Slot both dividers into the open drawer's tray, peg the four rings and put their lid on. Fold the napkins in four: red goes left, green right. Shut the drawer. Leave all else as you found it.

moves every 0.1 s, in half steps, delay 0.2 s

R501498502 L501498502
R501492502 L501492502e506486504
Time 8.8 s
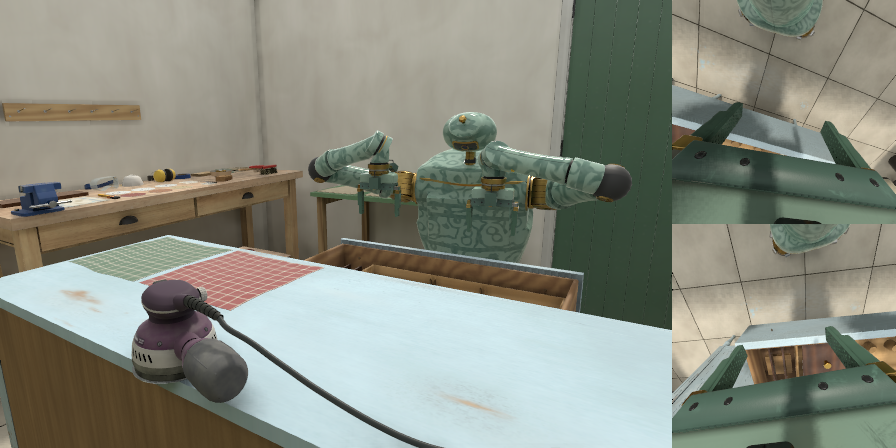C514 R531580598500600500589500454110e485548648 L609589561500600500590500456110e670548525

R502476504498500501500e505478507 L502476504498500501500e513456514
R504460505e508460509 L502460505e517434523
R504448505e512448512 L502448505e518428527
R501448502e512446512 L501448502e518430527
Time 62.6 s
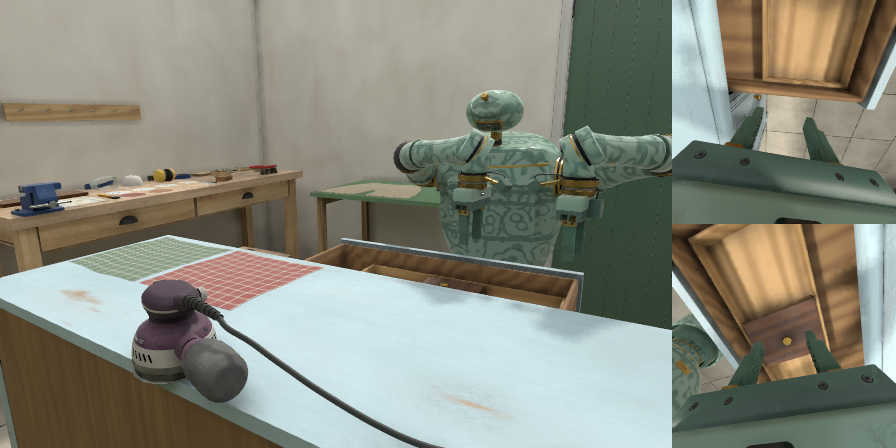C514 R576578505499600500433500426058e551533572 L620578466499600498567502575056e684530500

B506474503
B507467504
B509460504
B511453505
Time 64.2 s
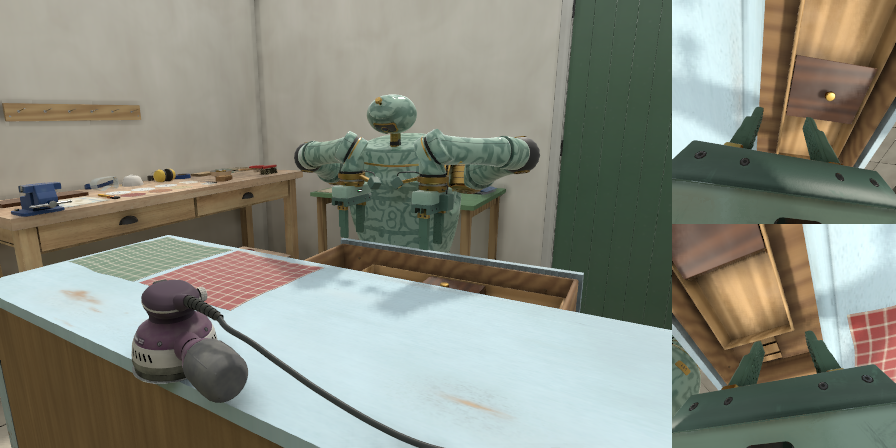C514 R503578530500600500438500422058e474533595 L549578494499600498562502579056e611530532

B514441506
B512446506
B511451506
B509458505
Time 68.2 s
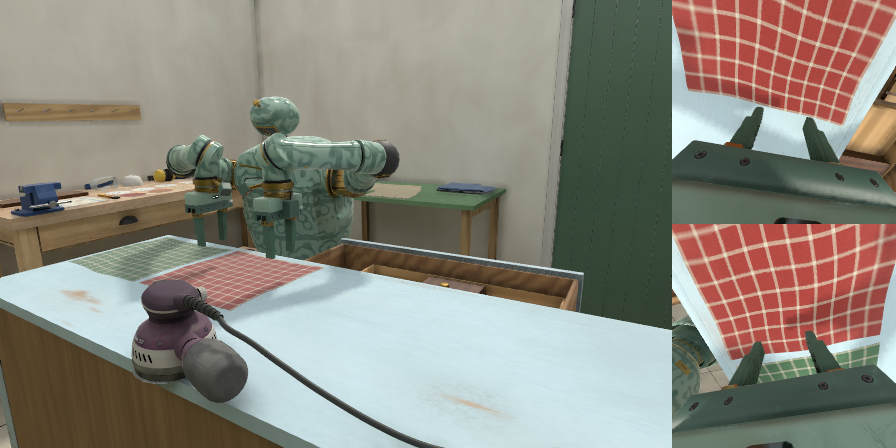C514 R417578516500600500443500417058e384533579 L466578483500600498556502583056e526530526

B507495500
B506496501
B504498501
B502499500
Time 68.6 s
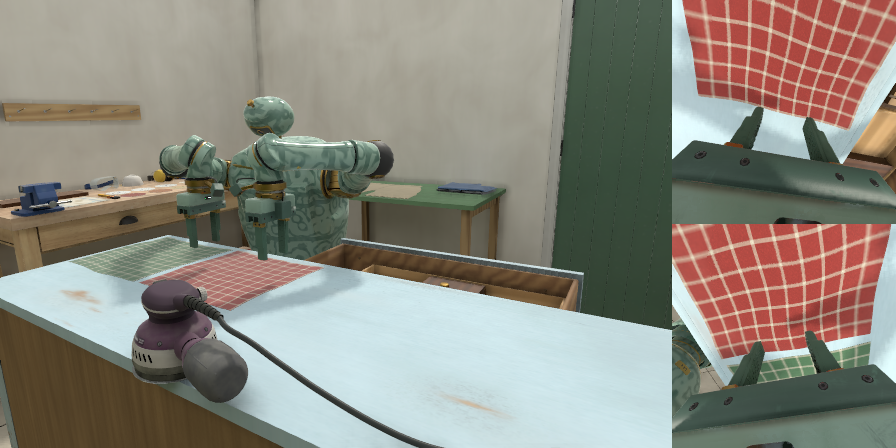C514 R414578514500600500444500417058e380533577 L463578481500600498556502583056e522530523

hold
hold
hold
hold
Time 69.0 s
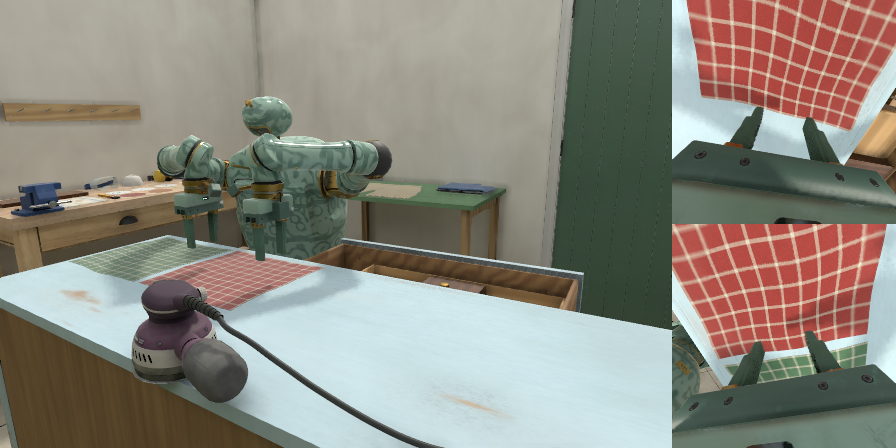C514 R413578513500600500444500417058e379533576 L462578480500600498556502583056e521530523

R490530507 L497532499502502499500
R481558511 L494564496
R480562509500502500500 L494568496504502500500
R487548506 L497552499
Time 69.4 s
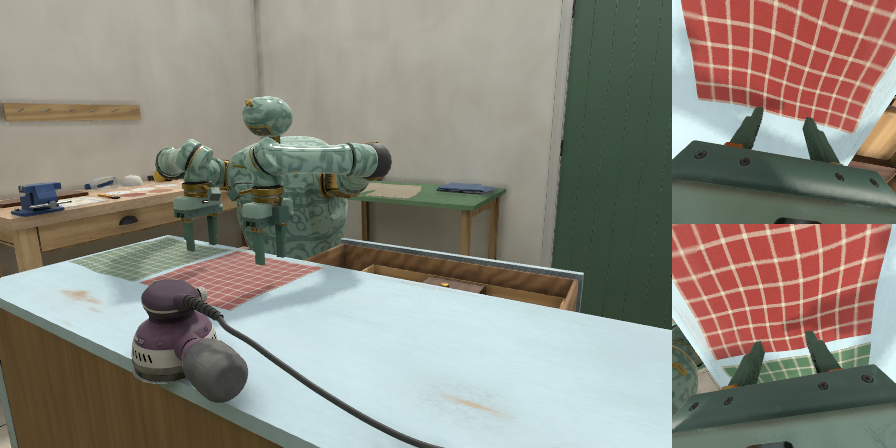C514 R412581514499600500444499417058e378534576 L462580480500600498556502583056e521531522

R496540506 L501540502
R499534503 L501534502
R498520501 L500520500
R500512500
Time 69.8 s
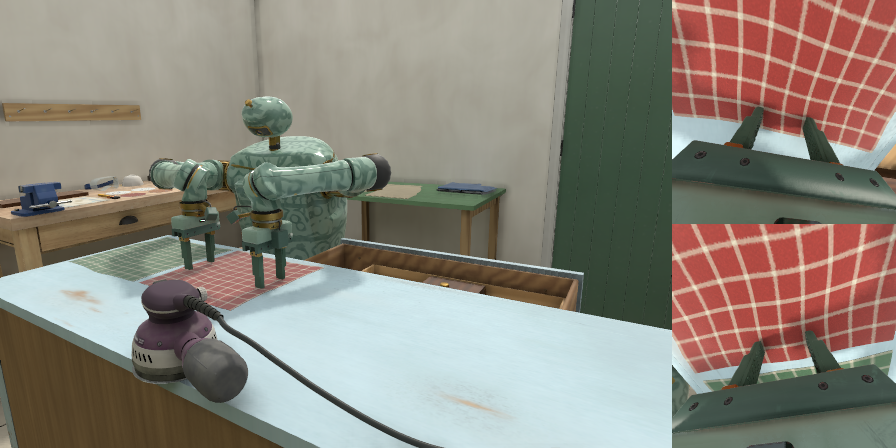C514 R409592515499600500443499418058e372541576 L461593479500600500557500582056e520538521

L500514500
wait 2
R500508500 L500510500
R500506500500500500490 L500506500502500499490
R500504500500500500490 L500504500500500500490
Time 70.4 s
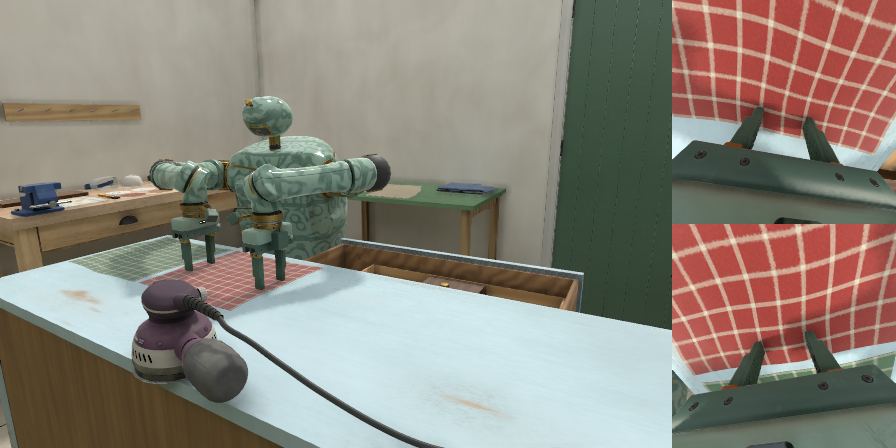C514 R409593515500600500443499418058e372542576 L461594479500600500557500582056e520538521

R500504500500500500490 L500504500500500500490
L501504502503500501490
L501504502503500501490
L501504502500500500490
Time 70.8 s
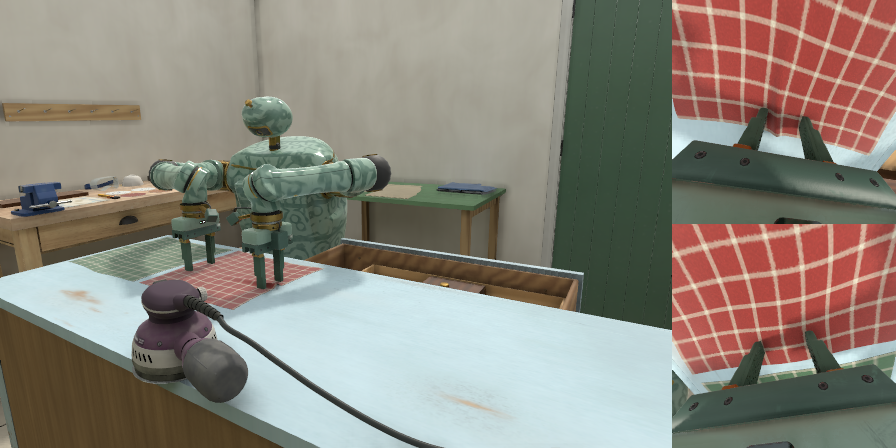C514 R409593515500600499443499418058e372542576 L461594479500600499557501582045e520538521

R498504501500500500490 L500504500500500500490
R498504501500500500490 L500504500502500499490
R499504498502500499490 L500504500502500499490
R499504498502500499490 L501504502500500500492
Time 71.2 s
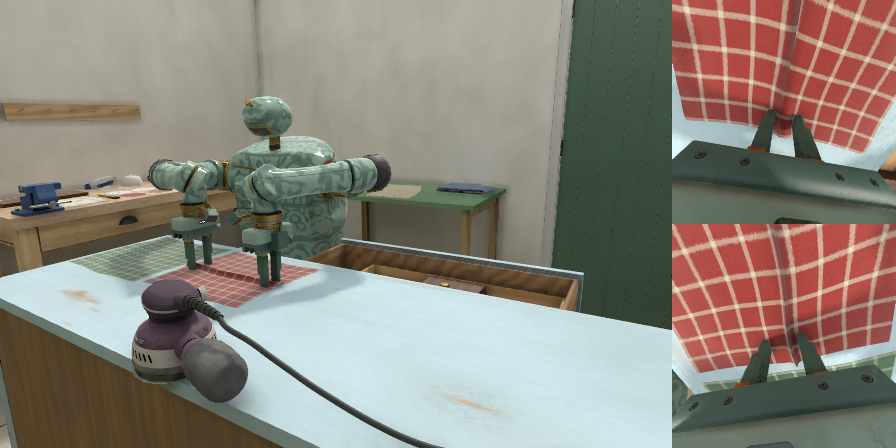C514 R409593515500600499443499418038e372542576 L461594479500600500557500582016e520538521

R500504500500500500490 L501504502500500500492
R500504500500500500490
R500504500500500500491 L500504500500500500495
R501504502500500500491
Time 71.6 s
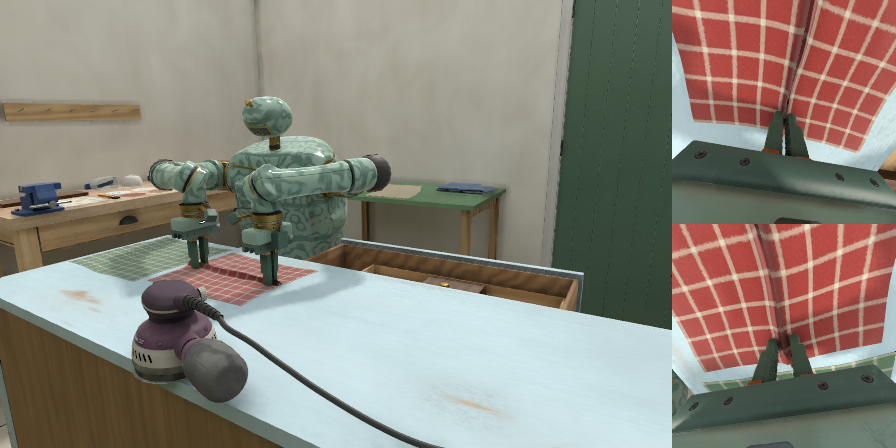C514 R409593515500600500443500418018e372542576 L461594479500600500557500582006e520538521

R500504500500500500495
R500504500
hold
hold
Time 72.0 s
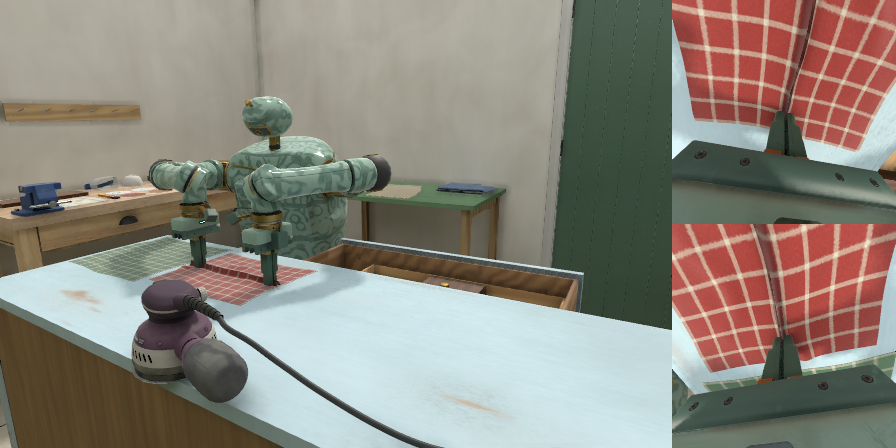C514 R409593515500600499443500418002e372542576 L461594479500600499557501582002e520538521

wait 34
R495476493 L498476495
R491446489 L493446488
R490426487 L490426487
R491422489 L491424489
R490424487 L489424485
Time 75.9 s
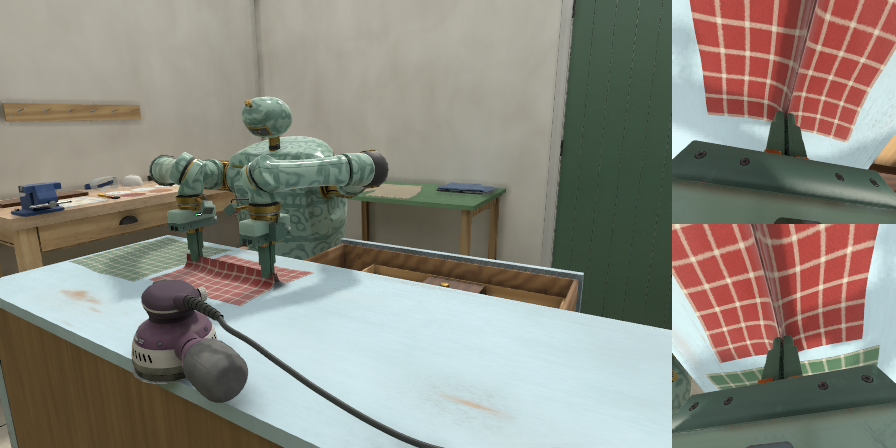C514 R408586513500600500443500418002e373539576 L460587477499600500557500582002e519535521

R489424485 L489424485
R490424487 L490424487
R494426492 L494426492
R510446513 L510446513499500498500
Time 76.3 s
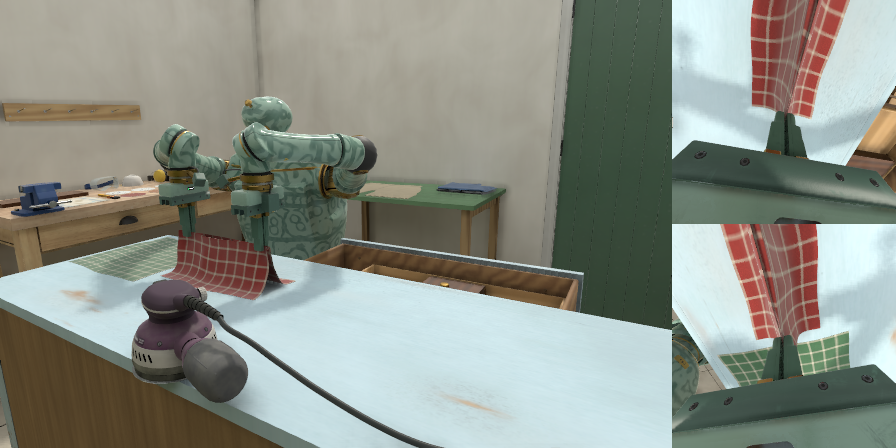C514 R406572510500600500443500418002e380529577 L458573475499600500557500582002e512527522

R525472537501500502500 L527472536
R534500553 L539500553
R538522557e441514510 L541522558
R538538557e449526503 L540536557
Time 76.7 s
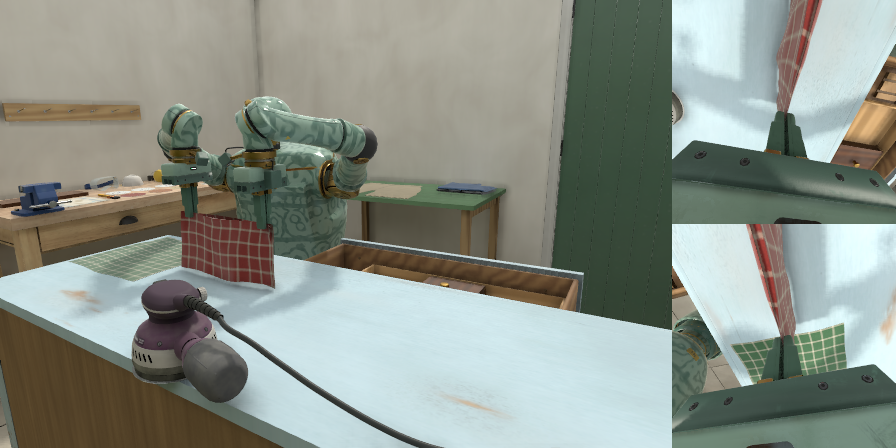C514 R408560513500600500443500418002e383522579 L459561477500600499557501582002e512520525

R537544556 L539544555
R536550552 L538550551
R532550549 L535550550
R530554548 L533554546
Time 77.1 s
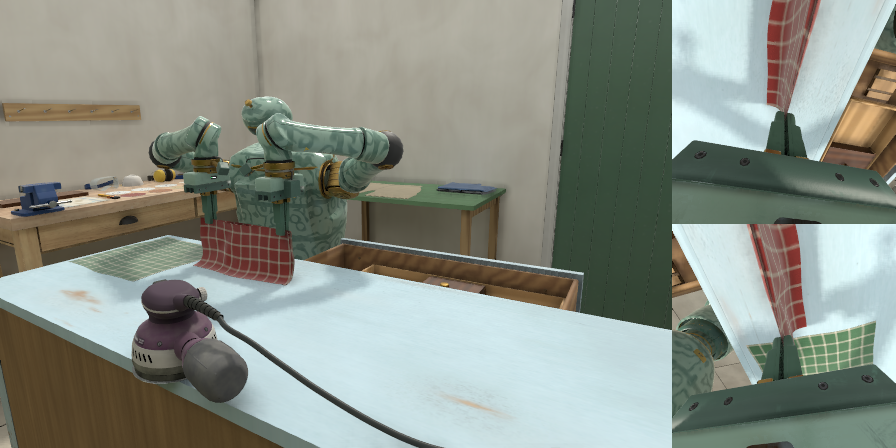C514 R417569526500600500443499418002e372526580 L468569490500600499557501582002e528525527

R528556544 L529558542
R525556537 L526556534
R520554531 L522554530
R516552526 L518550525
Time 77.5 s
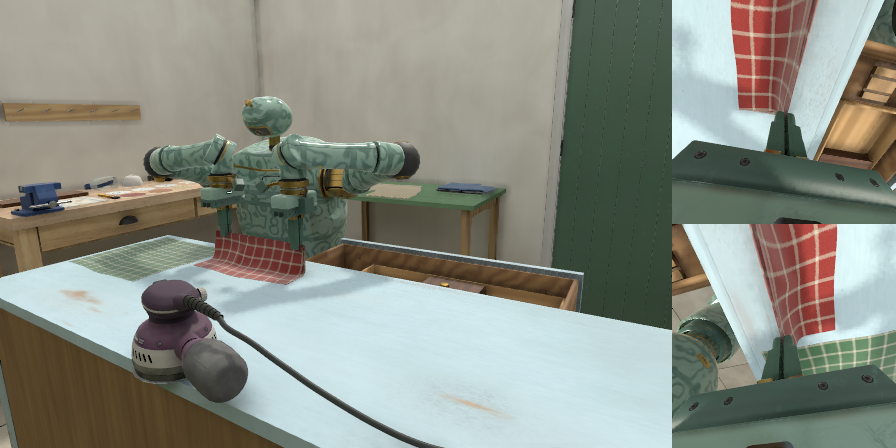C514 R423580535500600500443499418002e368533579 L475581499500600500557500582002e539532529

R514548522 L516546521
R508528514 L510528513
L504512505
hold
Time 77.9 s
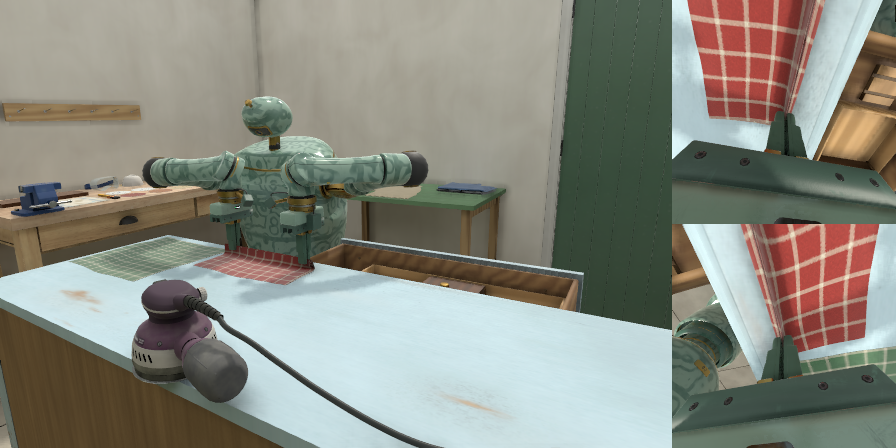C514 R426590540500600500443500418002e367540578 L478591504500600500557500582002e545537531

hold
R499502503500500500524 L500500500500500500524
hold
hold
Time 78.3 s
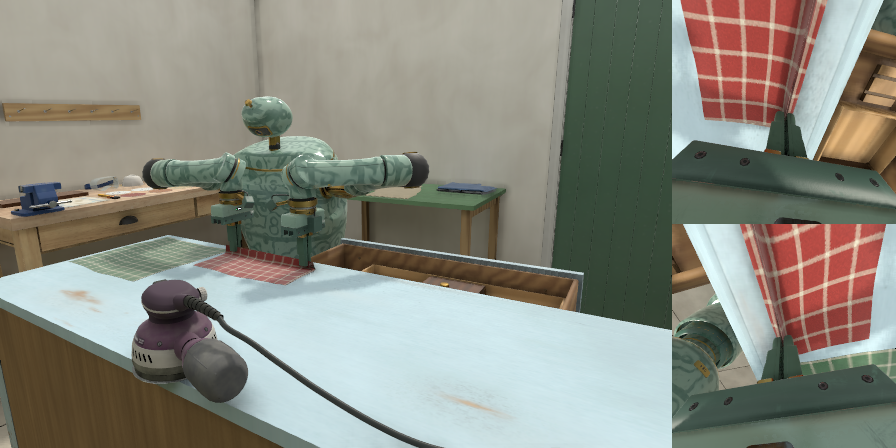C514 R427591540500600500443500418002e367541578 L478592504500600500557500582002e546538531

hold
R501494502 L501494502
R501470502 L501470502
R495444502500500500503e500472504 L495446502
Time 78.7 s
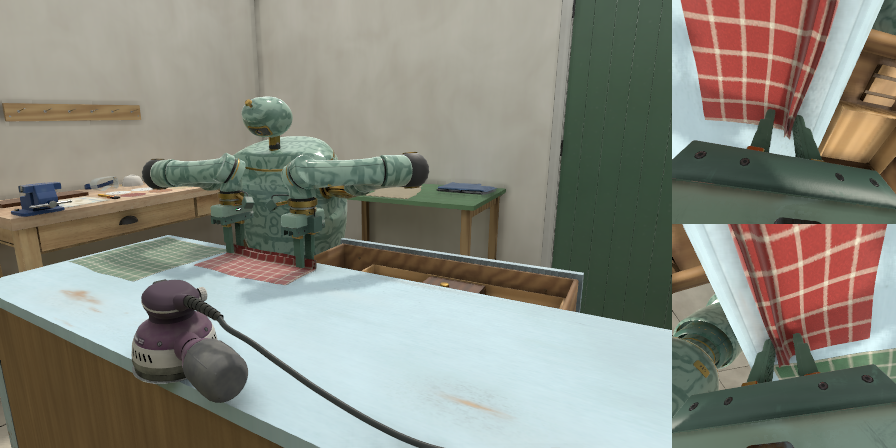C514 R426591540500600500443500418026e366542578 L478592504500600500557500582026e545538531

R466444508 L472446510500500500503
R437460515500500500507 L444458516499500498507
R410478520 L418476523
R400490522500500500505 L409490527500500500503
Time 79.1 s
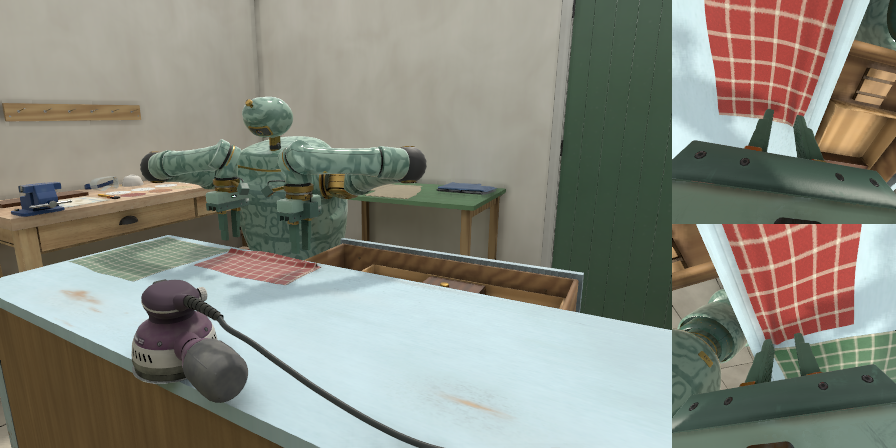C514 R422581541500600500443500418033e365537580 L474582505499600500557500582034e543534530

R397496523 L405498527
R399496524500500500504 L405498527501500502504
R397496523 L401498528
R397496523503500501505 L401496528500500500504
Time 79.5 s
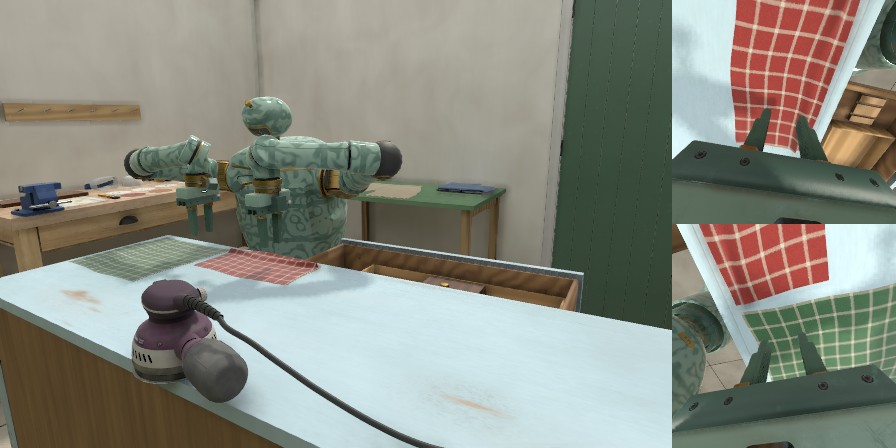C514 R401579546500600499443499418042e349535590 L454580510500600500557500582041e527531524

R397496523 L405498527
R398498525501500502504 L405498527499500503504
R396498526 L403496527
R397496523501500502504e463502564 L401496528501500502504
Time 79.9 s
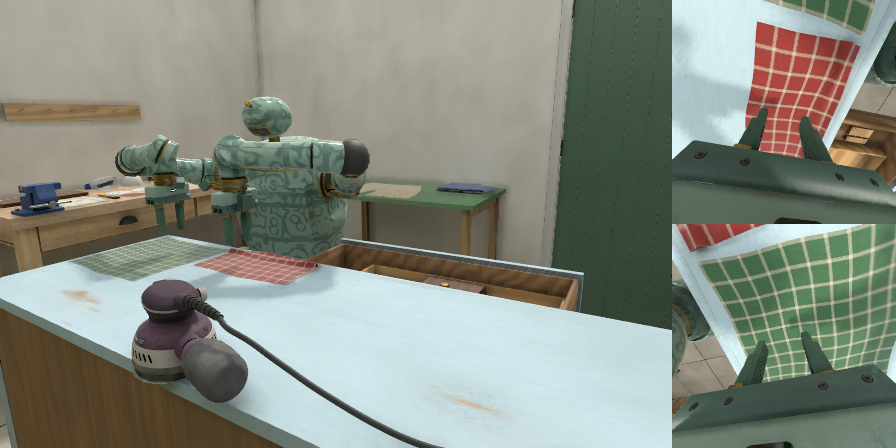C514 R379579551500600500443500418051e336534604 L433579516501600500557499582049e507529521

R399496523e469504559 L401498528
R403496523 L402498526499502503504
R419496520500502500500 L404498525
R443498514 L408498525498500501500
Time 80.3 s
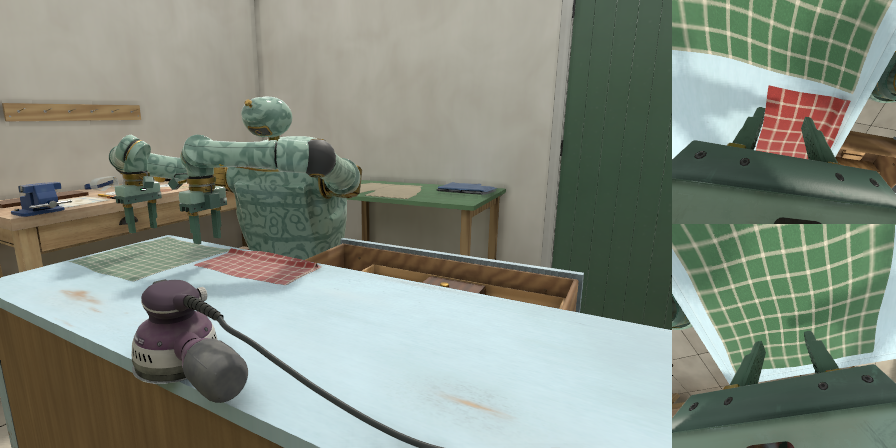C514 R357578556500600500443500418055e327534618 L412579521501600501557499582057e487528524

R470498507 L426498520
R491498504501500502503 L447498514
R503498501 L475498507
hold
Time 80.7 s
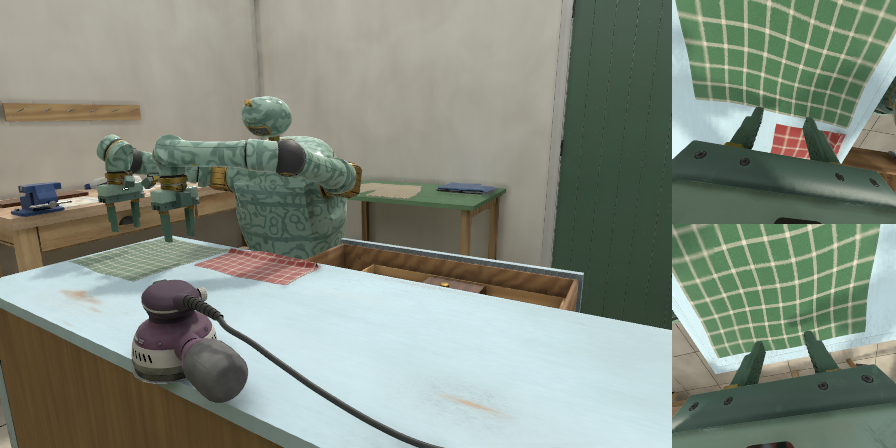C514 R346578558501600500442500418057e324534625 L394578526501600500557499582056e467528531

hold
hold
hold
hold
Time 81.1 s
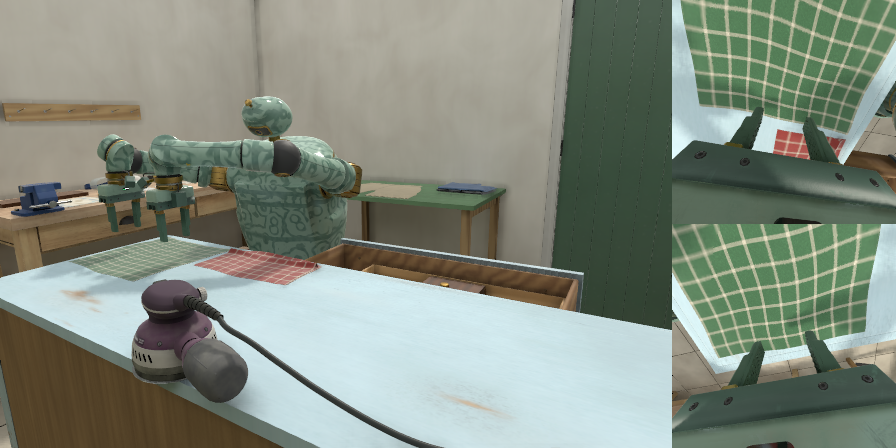C514 R346578558500600500442500418058e324534625 L392578526500600500558500582056e464529533

R493530505498502501500 L503530492501502502500
R487558510498504501500 L504560485501504502500
R487564510500504500500 L503564486500504500500
R492548508 L500546491
R496538506500502500500 L503538497500502500500
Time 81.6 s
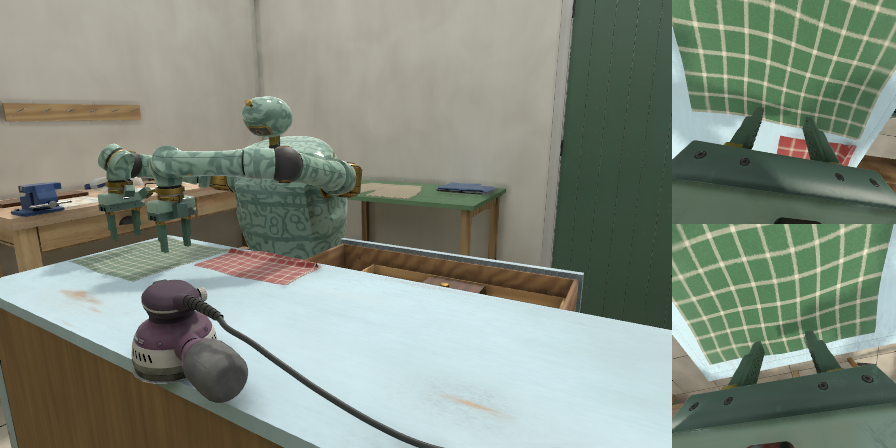C514 R345584559500600500441500419058e323538627 L393585525499600500559500581056e465533532

R499532503 L503532501
R500520500 L500520500
R503506501 L501508502500500500503
hold
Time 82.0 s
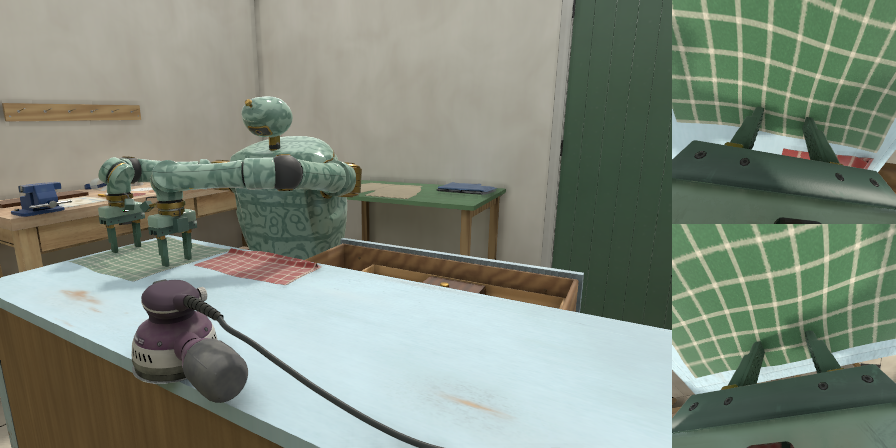C514 R344594560500600500440500420058e322543628 L393594523500600500560500580056e465538530

hold
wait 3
R500504500500500500490 L500506500502500499490
R500504500500500500490 L500506500502500499490
R500504500500500500490 L500506500502500499490
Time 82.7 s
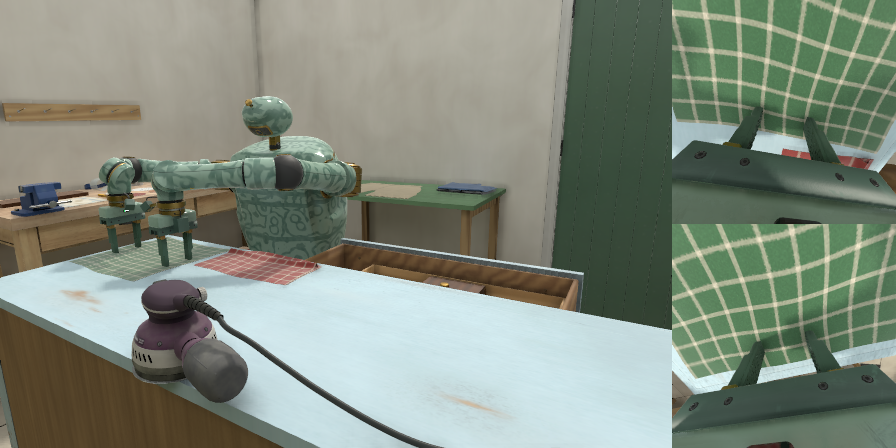C514 R344594560500600500440500420058e322543628 L393594523499600499560501580058e465538530

R500504500500500500490 L501506502502500499490
R500504500500500500490 L501506502502500499490
R501504502500500500490 L503506501502500499490
R501504502500500500490 L503506501502500499490
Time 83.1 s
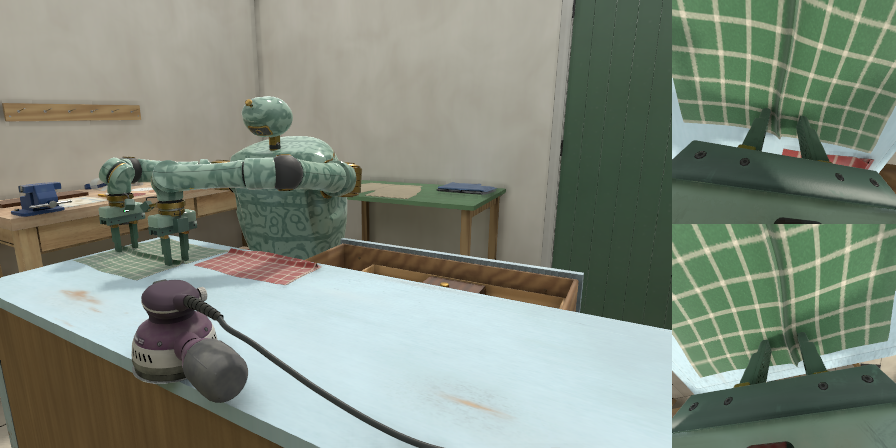C514 R344594560500600500440500420038e322543628 L393594523499600500560501580039e465538530

R500504500500500500490 L501506502502500499490
R500504500500498500490 L501506502502500499490
R500504500500498500491 L501506502502500499490
R500504500500500500492 L501506502502500499494
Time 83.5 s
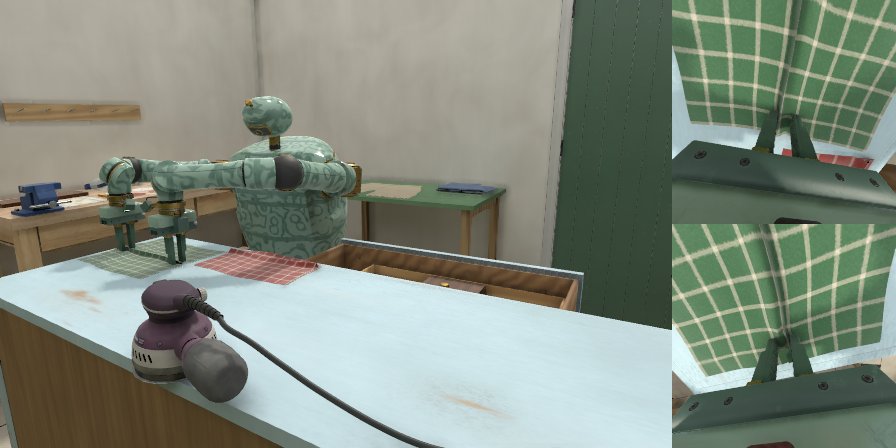C514 R344594560500600499440499420019e322543628 L393594523499600500560501580019e465538530

R500504500500500500495 L503506501502500499495
L502506499
L500506500499500498500
hold
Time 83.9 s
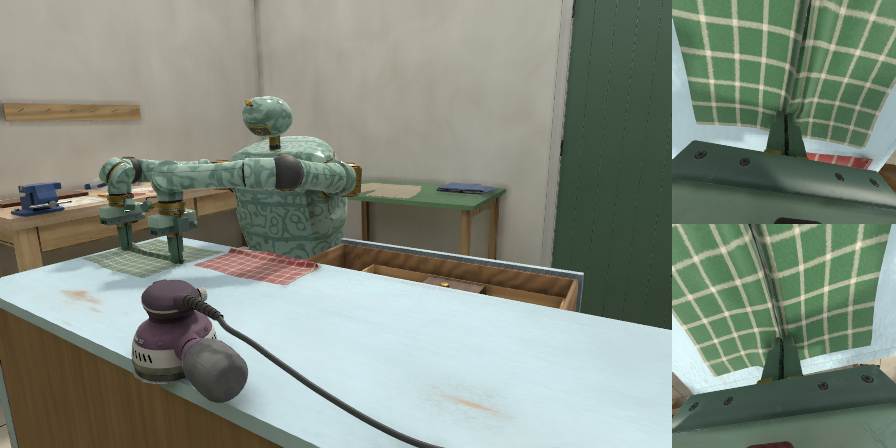C514 R344594560500600499440499420003e322543628 L393594523499600500560500580002e465538530

hold
hold
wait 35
R496476495 L498476495
R491446489 L493448488
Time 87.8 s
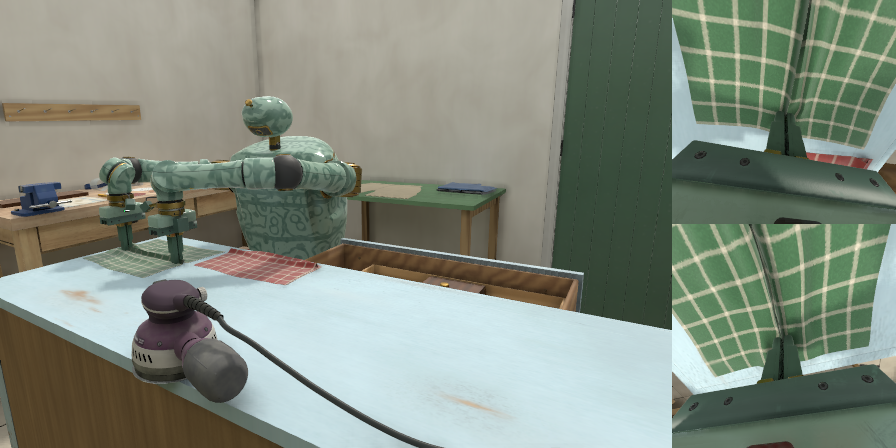C514 R344594560500600499440499420003e322543628 L393594523500600500560500580002e465538530

R490424487 L489426485
R491422489 L490422487
R490422487 L490422487
R489422485 L489424485
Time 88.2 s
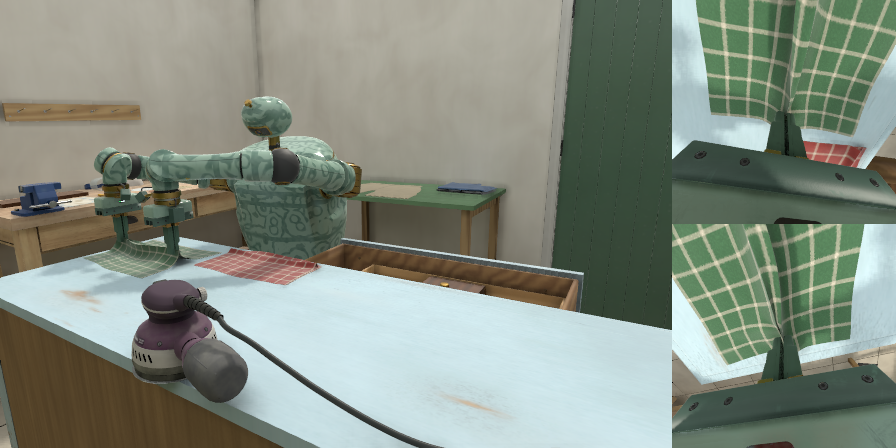C514 R342584558500600499440499420002e323538627 L392585521500600500560500580002e463532533

R490424487 L490426487
R494428492 L494430492
R510446513 L510446513
R527470536 L529472535
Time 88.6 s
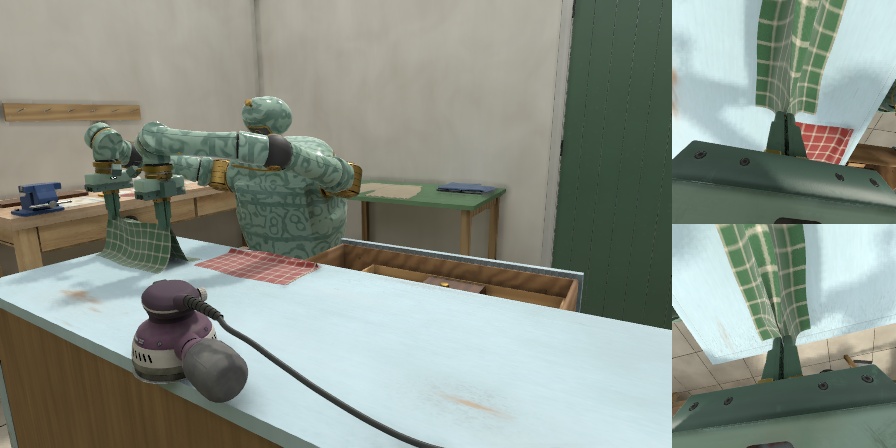C514 R340568555500600499441500420002e326529624 L389568518500600500560500580002e458524540

R538500551 L541500550e562490457
R542522556 L544520555
R542540556 L544536555
R539544555 L544544555
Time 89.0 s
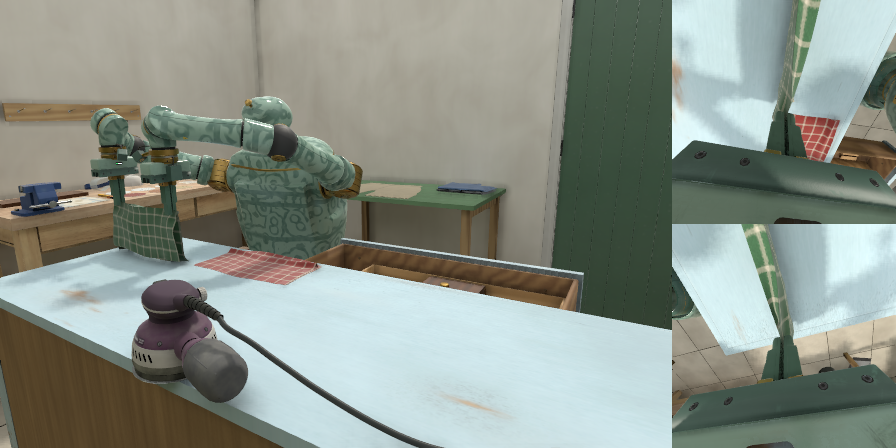C514 R343560560500600499441499420002e326525628 L393561522500600500560500580002e464519538

R538548551 L540548552
R534552548 L538552547
R533556545 L535556544
R531556541 L531556541
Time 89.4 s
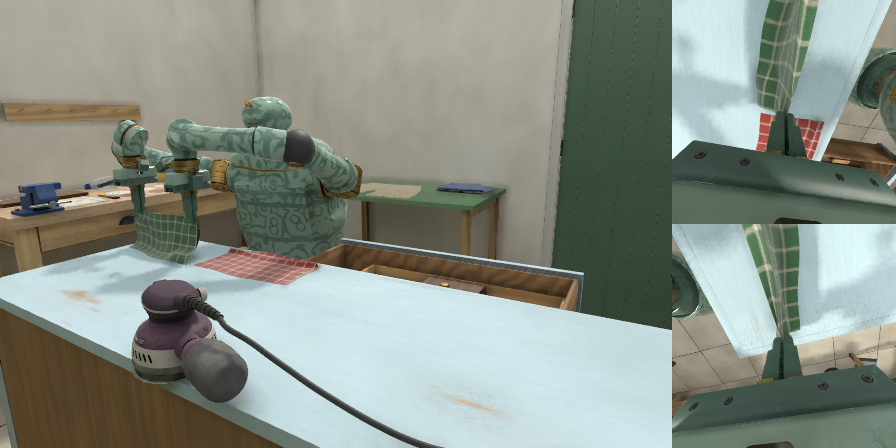C514 R352569571500600499441499420002e322532635 L401569534499600500560501580002e474523530

R526556534 L526554534
R519554529 L523552527
R518550525 L519550524
R516544521 L516544521
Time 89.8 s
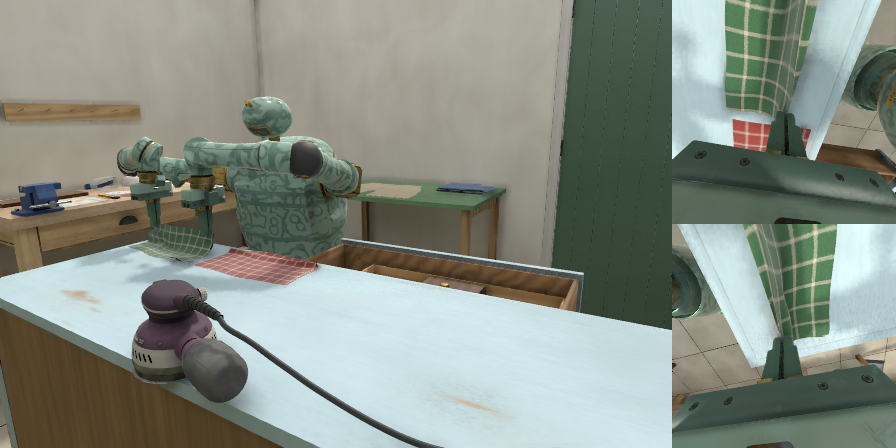C514 R359582581500600499440499420002e320538640 L408582544500600500560500580002e478530526

R510528513 L510526513
L504508505
hold
hold
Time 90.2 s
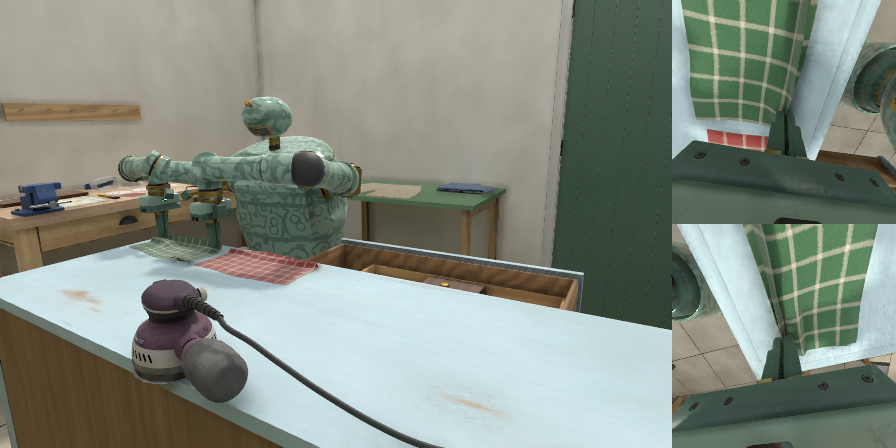C514 R362591585500600499441499420002e319543642 L411591548500600500560500580002e480535524

hold
R501500502500500500524 L502500499500500500524
hold
hold
hold
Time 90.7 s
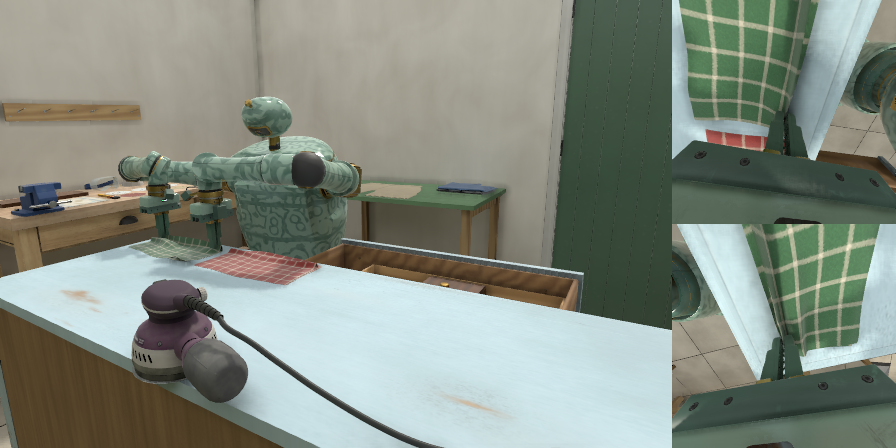C514 R362591585500600499440499420004e319543642 L411591548500600501560500580004e480536524

hold
hold
R500498500
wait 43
R501494502 L501494502
R500470500 L501470502
R502446499500502500500 L502446499500498500503
R506446493500510500500 L509444490498490501500e512474503
